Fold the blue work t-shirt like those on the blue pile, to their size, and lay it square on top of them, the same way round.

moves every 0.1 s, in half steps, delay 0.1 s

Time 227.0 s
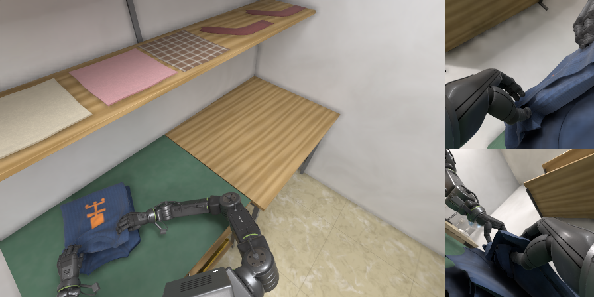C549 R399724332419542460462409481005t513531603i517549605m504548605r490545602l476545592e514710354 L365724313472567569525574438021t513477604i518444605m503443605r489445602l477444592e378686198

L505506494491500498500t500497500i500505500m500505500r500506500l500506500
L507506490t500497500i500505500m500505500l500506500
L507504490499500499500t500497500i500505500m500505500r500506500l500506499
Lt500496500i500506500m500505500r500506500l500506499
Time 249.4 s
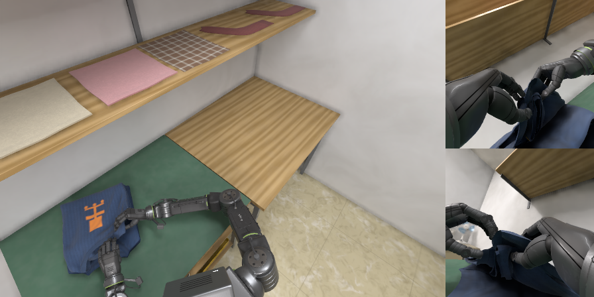C549 R398719334427539444445418514005t512531604i518549606m504547606r489543603l477543592e514706356 L399719318467542585515591461023t513478605i518443605m504442605r490444602l477442592e379700211

Lt500499500i500501500m500502500r500499500l500499500
Lt500496499m500502500r500503500l500502500
Lt501493498i500504499m500503499r500503500l500502500
Lt500499500i500501500m500501500r500501500l500501500
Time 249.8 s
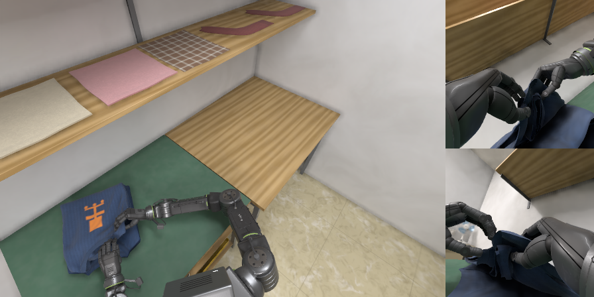C549 R398719334427539444445418514005t512531604i518549606m504547606r489543603l477543592e514706356 L400719318467542584515591461019t513475604i518444605m503443605r490446602l477444592e379700211

L501500499500500497500t500504501i500498500m500499500r500496500l500496500
L497502500505500486500
L494504500512500473500t500506501i500497501m500498501r500495500l500495500e500504506
L493504502517500464500i500498500m500499500
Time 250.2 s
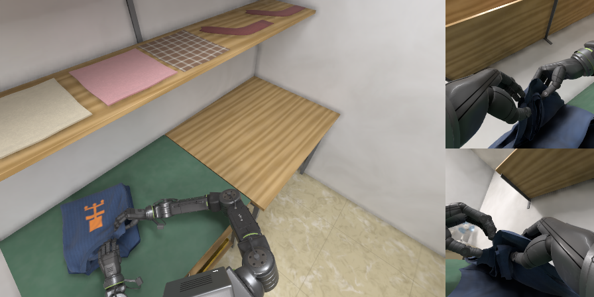C549 R398719334427539444445418514005t512531604i518549606m504547606r489543603l477543592e514706356 L399719318468542585518591462021t513477604i518443605m503443605r490443602l477441592e379700211

L492504500520500461500t500503500i500498500m500498500r500497500l500497500
L492504500521500459500i500498500
L490504499521500459500i500499500r500499500l500499500
L489504500520500461500
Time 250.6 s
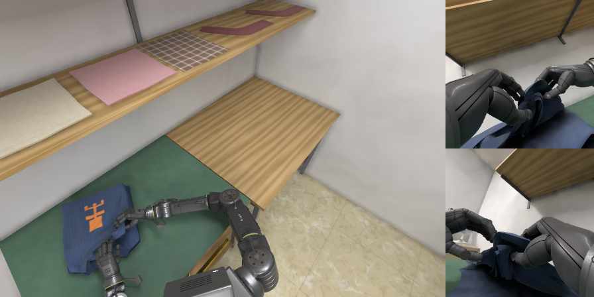C549 R398719334427539444445418514005t512531604i518549606m504547606r489543603l477543592e514707356 L398720319477539589537588471027t513480605i518441605m503441605r490440602l477438592e379702211

L489504500518500462500r500501500l500501500
L487504502517500464500
L487504502518498465500t500499500r500502500l500502500
L487504502517498467500m500501500r500501500l500501500
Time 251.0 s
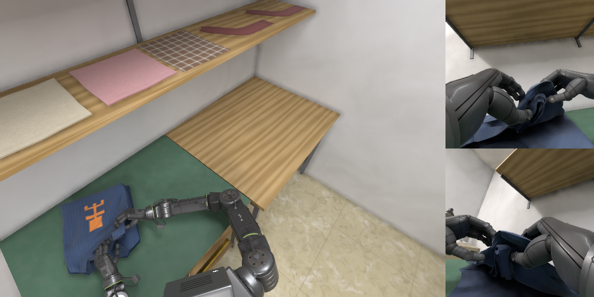C549 R398719334427539444445418514005t512531604i518549606m504547606r489543603l477543592e514707356 L396720319485533593555581480027t513480604i518441605m503441605r490441602l477439592e380704211

L490504502516498468500t500497500i500502500m500503500r500503500l500503500e510522501
L492504500512500475500i500501500m500501500r500505500l500505500e508518497
L497504497t500493498i500504499m500502499
Lt500497500i500504500m500504500
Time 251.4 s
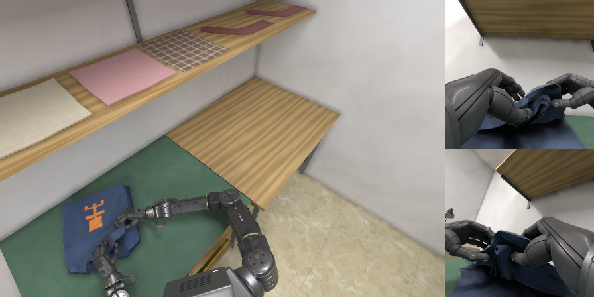C549 R398719334427539444445418514005t512531604i518549606m504547606r489543603l477543592e514706356 L394721319489528596567573487023t513478604i518442605m503443605r490445602l476443592e382707211

L504500496t500498500i500501500m500501500r500502500l500502500
Lt500495499i500502500m500501500
L506500497t501488497i500506499m500503499r500503500l500503500
hold
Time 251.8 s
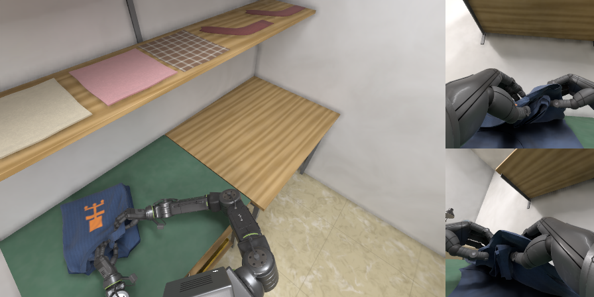C549 R398719334427539444445418514005t512531604i518549606m504547606r489543603l477543592e514707356 L395721319490527596569572487015t513473604i518445605m503445605r490447602l476446592e382708210

L504502496
L504502496t500495499i499503499m500503500r500503500l501503500
Li499503499m500503500
Ll500503500
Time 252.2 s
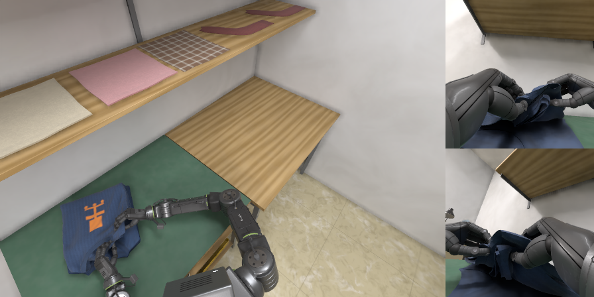C549 R398719334427539444445418514005t512531604i518549606m504547606r489543603l477543592e514707356 L395722319490527596569572487002t514464602i517450604m503449604r490450602l477449592e382708210

Rr500498499 Lt500496499i500504499m500502500r500502500
Lm500502499r500502500l500502500
Li500505499
Lt501495499m500502500r500502500
Lt501495498l500501500
Lm500502500l500501500
Li500506498m500503499r500501500l500502500
Lt501494498
hold
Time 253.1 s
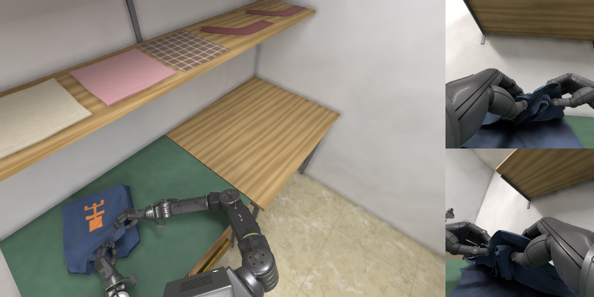C549 R398719334427539444445418514005t512531604i518549606m504547606r489543602l477543592e514707356 L395722318490527596569572487000t513463602i517451605m503453604r490455602l477454592e382708210

L503498497500500503500
R503498497503500503500 L507498495498500509500r500501500
R503498497507500504500 L511496494494500516500i500506498
R504500496510500507500 L514496494490500520500
R506500497510500507500 L514496494488500522500
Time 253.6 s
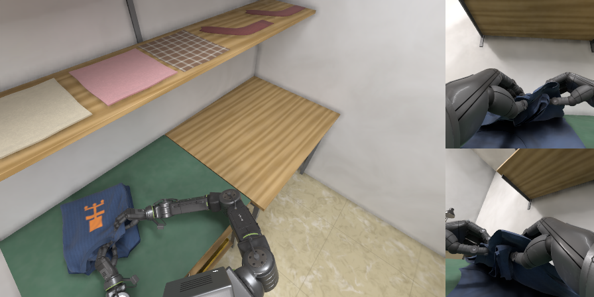C549 R398719333426540445446417512005t512531604i518549606m504547606r489543602l477543592e514707356 L396722318488528595565575486000t514463602i518451605m503453604r490456602l477454592e382708210

R506502497510500507500 L514496494487500523500
R506502497512500505500 L514496494487502523500
R506502497513500507500 L514496494485502522500
R504502496513500507500 L514496494485502522500
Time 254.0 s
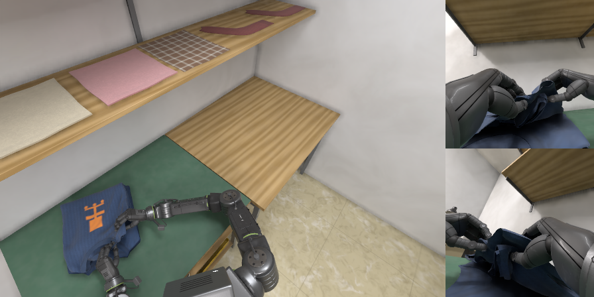C549 R399719333425540447449414507005t512531604i518549606m504548606r489543603l477543592e514707355 L398722317485533593556581480000t514463602i518451605m503453604r490456602l477454592e382707209

R503502497513500507500 L514496494487502520500
R503504497512500505500 L513498495488502522500
R504506498512500505500 L511502497488502522500
R507510498513500507500 L513506498487500523500e496492504
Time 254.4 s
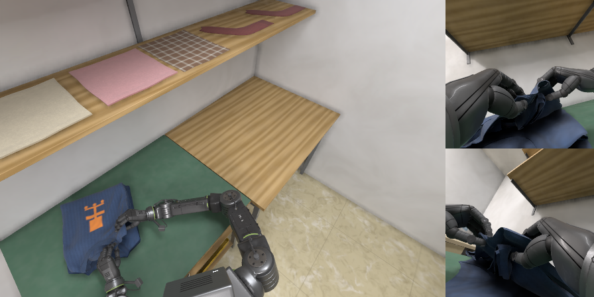C549 R399720333424541450452412501005t513531604i518549606m504548606r489543603l477543592e515708355 L399722316481538590546585473000t514463602i518451605m503453604r490456602l477454592e381706208

R507512498514500505500 L513510498485500522500e496492507
R507514498516500506500 L511512500487500520500
R507516498514500505500 L511514500487502520500
R507516498514500505500 L510514501487502520500
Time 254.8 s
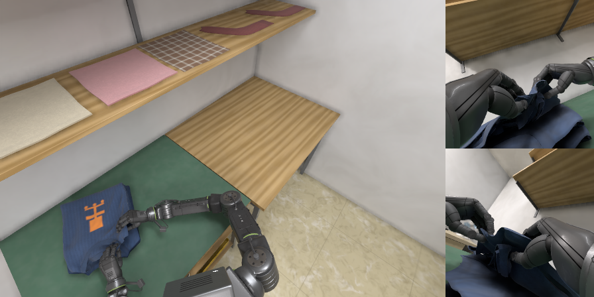C549 R400722333422542453455411495005t513531604i518549606m504548606r489543603l477543592e515709355 L401723316477543587536587467000t514463602i518451605m503453604r490456602l477454592e381705209

R506516497514500505500 L511514500487502520500
R506516497516500506500 L510512501487500520500
R504514498512500505500 L508512500488500516500
R504514498510500504500 L507512501491500513500
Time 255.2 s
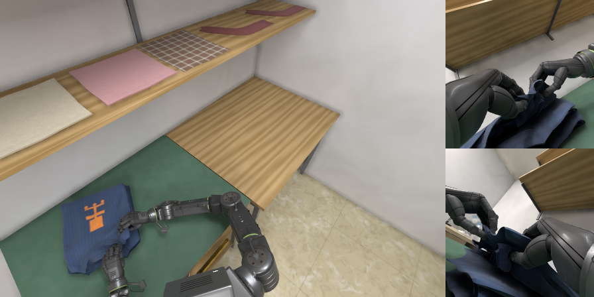C549 R400725333421543457457410488005t513531604i518549606m504548606r489543603l477543592e515710354 L402726316472546584526588460000t514463602i518451605m503453604r490456602l477454592e381704209

R504512498509500502500 L506512500492500509500
R503512500507500501500 L506512500493500507500
R503512500507500501500 L506510500495500506500
R503512500507500501500 L504510501495500506500
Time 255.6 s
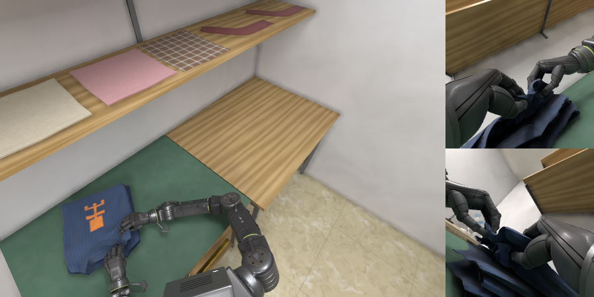C549 R401727333421544458459410484005t513531604i518549606m504547606r489543603l477543592e515711354 L402728316470548582522587456000t514463602i518451605m503453604r490456602l477454592e381705210

R503512500507500501500 L504510501496500507500
R503512500 L503510500496500507500
R503508500504500501500 L503508500
hold
